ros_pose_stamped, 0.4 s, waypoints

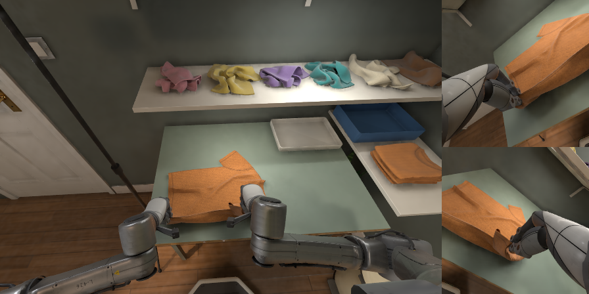R 394 -107 933, -1 0 -100, 100 1 -1, 0, tips 18 46 134, 26 54 136, 6 51 134, -11 52 131. L 394 175 875, 0 0 -100, -100 0 0, 0, tips 17 -44 135, 26 -54 136, 6 -53 136, -11 -51 131. Base. Camera 130 -4 1574, 65 -4 -76, -6 -100 0
right_pose: {position: {x: 0.3943, y: -0.1066, z: 0.9326}, orientation: {x: -0.705, y: -0.709, z: 0.002, w: 0.002}}
right_gripper: {position: 0.0000}
right_thumb: {thumb_x: 0.0178, thumb_y: 0.0460, thumb_z: 0.1340}
right_index: {index_x: 0.0259, index_y: 0.0538, index_z: 0.1356}
right_middle: {middle_x: 0.0058, middle_y: 0.0506, middle_z: 0.1344}
right_ring: {ring_x: -0.0111, ring_y: 0.0517, ring_z: 0.1313}
left_pose: {position: {x: 0.3943, y: 0.1753, z: 0.8745}, orientation: {x: 0.707, y: -0.707, z: 0.001, w: 0.001}}
left_gripper: {position: 0.0000}
left_thumb: {thumb_x: 0.0175, thumb_y: -0.0444, thumb_z: 0.1346}
left_index: {index_x: 0.0260, index_y: -0.0543, index_z: 0.1358}
left_middle: {middle_x: 0.0064, middle_y: -0.0531, middle_z: 0.1362}
left_ring: {ring_x: -0.0111, ring_y: -0.0509, ring_z: 0.1313}
base: {forward: 0.0000, left: 0.0000, turn_left: 0.000}

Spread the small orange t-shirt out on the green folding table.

right_pose: {position: {x: 0.3945, y: -0.1067, z: 0.9325}, orientation: {x: -0.705, y: -0.709, z: 0.002, w: 0.002}}
right_thumb: {thumb_x: 0.0232, thumb_y: 0.0858, thumb_z: 0.1107}
right_index: {index_x: 0.0179, index_y: 0.0296, index_z: 0.1226}
right_middle: {middle_x: 0.0054, middle_y: 0.0391, middle_z: 0.1282}
right_ring: {ring_x: -0.0111, ring_y: 0.0524, ring_z: 0.1312}
left_pose: {position: {x: 0.3942, y: 0.1754, z: 0.8746}, orientation: {x: 0.707, y: -0.707, z: 0.001, w: 0.001}}
left_thumb: {thumb_x: 0.0231, thumb_y: -0.0854, thumb_z: 0.1109}
left_index: {index_x: 0.0184, index_y: -0.0298, index_z: 0.1232}
left_middle: {middle_x: 0.0055, middle_y: -0.0394, middle_z: 0.1285}
